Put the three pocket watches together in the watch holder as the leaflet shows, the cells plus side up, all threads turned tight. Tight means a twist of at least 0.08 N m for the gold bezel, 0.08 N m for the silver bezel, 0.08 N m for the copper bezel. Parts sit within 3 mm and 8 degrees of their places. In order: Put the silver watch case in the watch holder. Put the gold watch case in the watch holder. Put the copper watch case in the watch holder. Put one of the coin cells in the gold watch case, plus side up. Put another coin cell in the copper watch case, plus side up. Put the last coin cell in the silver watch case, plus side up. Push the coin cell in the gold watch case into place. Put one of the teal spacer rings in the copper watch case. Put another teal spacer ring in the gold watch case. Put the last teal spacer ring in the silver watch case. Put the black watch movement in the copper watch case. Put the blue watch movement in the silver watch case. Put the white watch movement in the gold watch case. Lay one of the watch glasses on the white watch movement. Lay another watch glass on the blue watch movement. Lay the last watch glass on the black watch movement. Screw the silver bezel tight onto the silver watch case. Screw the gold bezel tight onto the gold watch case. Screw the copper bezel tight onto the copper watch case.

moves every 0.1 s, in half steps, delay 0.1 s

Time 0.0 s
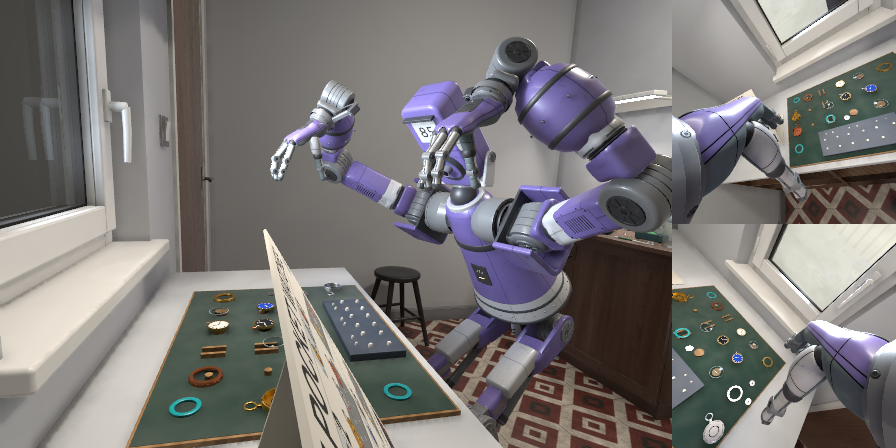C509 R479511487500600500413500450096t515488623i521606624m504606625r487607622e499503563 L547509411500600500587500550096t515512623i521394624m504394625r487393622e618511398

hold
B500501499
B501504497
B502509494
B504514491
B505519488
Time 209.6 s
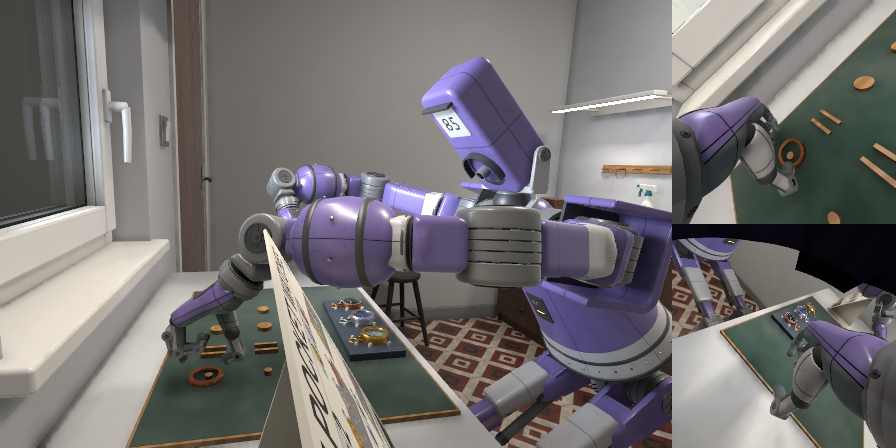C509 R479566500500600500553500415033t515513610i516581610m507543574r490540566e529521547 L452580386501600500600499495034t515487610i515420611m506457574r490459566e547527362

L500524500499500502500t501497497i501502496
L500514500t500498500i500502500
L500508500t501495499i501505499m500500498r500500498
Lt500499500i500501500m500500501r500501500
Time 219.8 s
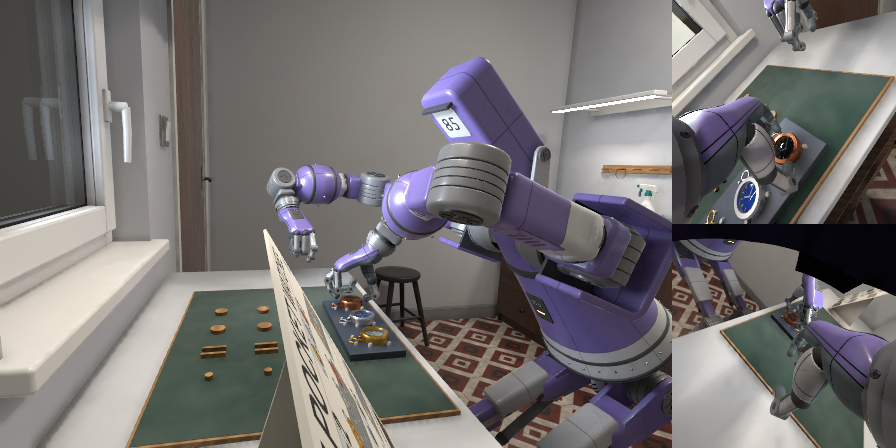C509 R479566500500600500553500415033t515513610i516581610m507543574r490540566e529521547 L510577456500600500599500488033t515487609i516420611m506456574r490460566e542509380

L502502501498414499500
L502502501498436499500t501498498i500503497
L501504498498464499500t500498500i500503499
L500506500t500498498i500501498
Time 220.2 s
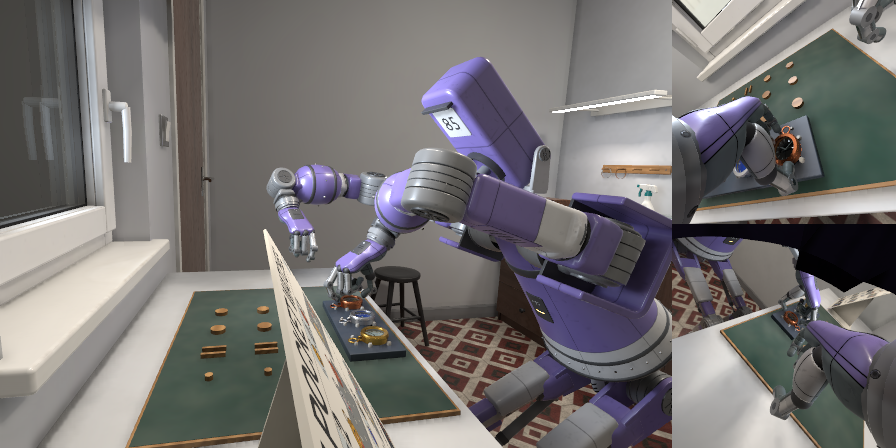C509 R479566500500600500553500415033t515513610i516581610m507543574r490540566e529521547 L510577457500600501588500548032t515486609i516420610m506456574r490460566e537510395

L500506500t501496498i501504499
L500504500t501496498
Lt501497499
Lt500499499i500502499
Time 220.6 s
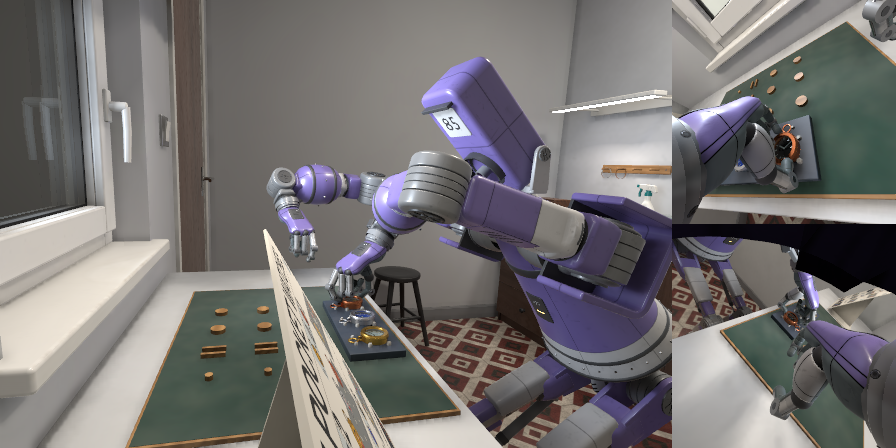C509 R479566500500600500553500415033t515513610i516581610m507543574r490540566e529521547 L510578456500600500585500553027t516483607i516424608m506456574r490460566e537511397

Lt500496499i500504498m500500499r500500499
Lt500494499i501507498m500500497r500500497
Lt500493499i501508498
Lm500500497r500500497
Lm500500497r500500497
L500502500500502500500m500500497
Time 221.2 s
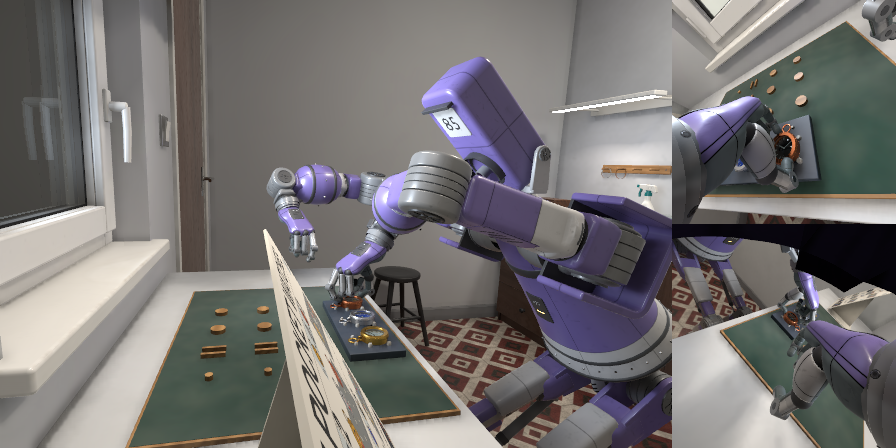C509 R479566500500600500553500415033t515513610i516581610m507543574r490540566e529521547 L510578456500600500585500553027t516483607i516424608m506456570r490460562e537511397

L500502500500520500500m500500497r500500497
L500502500500544500500
L500502500500574500500m500500497r500499497e514498437
L500502500500594500500
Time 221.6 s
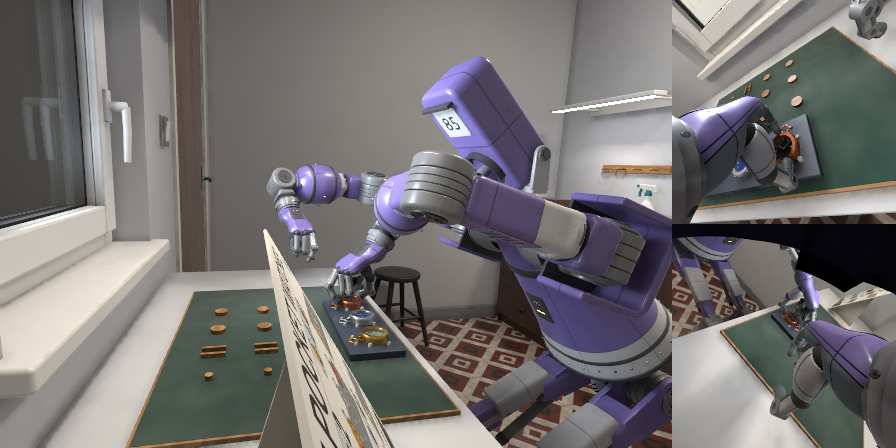C509 R479566500500600500553500415033t515513610i516581610m507543574r490540566e529521547 L510578457500600500592500540027t516483607i516424608m506456567r490460559e537511394

L501502498500606500500t501493498m500500497r500499498e526514401
L501502498500608500500
L500502500500604500500e530520417
L500502500502602499500m500499499r500499499
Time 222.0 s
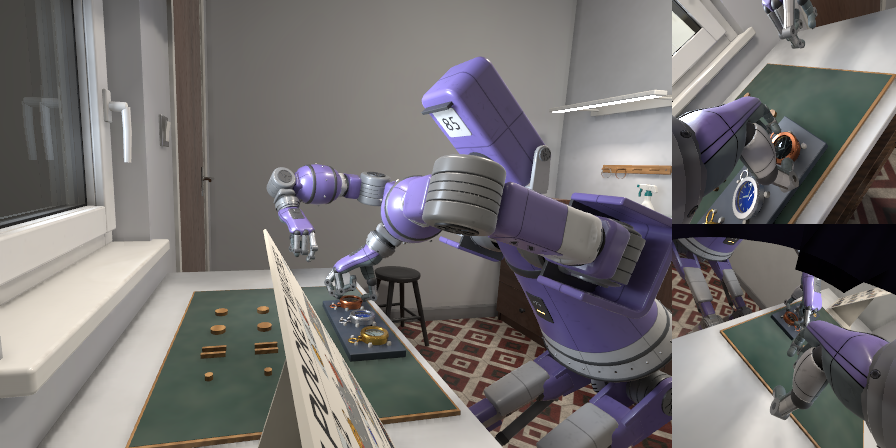C509 R479566500500600500553500415033t515513610i516581610m507543574r490540566e529521547 L510578456500600499596500471027t517483607i516424608m506456564r490458557e542513376

L500502500502594499500
L498502499502588501500
L498502501500584500500
L498502501500586500500e483584501
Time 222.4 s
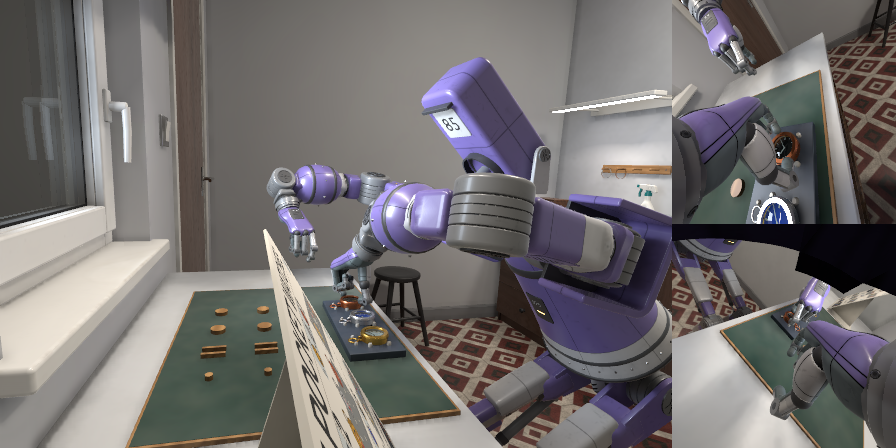C509 R479566500500600500553500415033t515513610i516581610m507543574r490540566e529521547 L510578456500600499556499417028t517482607i516424608m506455563r490457556e546518366

L499502502500592500500
L499502502502596499500
L499502502501604498500
L499502502501608498500
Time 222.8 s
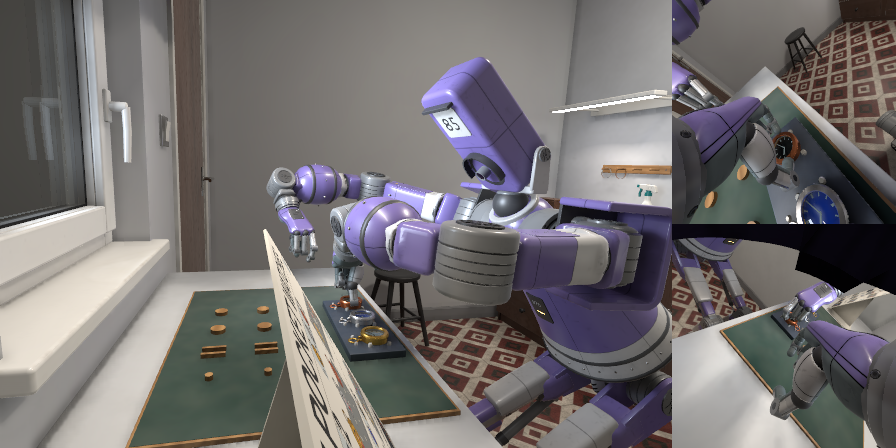C509 R479566500500600500553500415033t515513610i516581610m507543574r490540566e529521547 L510578456500600499488499401028t517482607i516424608m506455563r490457556e540535371

L499502502501610498500t498493498r500499500
L499502502501608498500e467496599
L499502502500610500500
L499502504500608500500e479478608
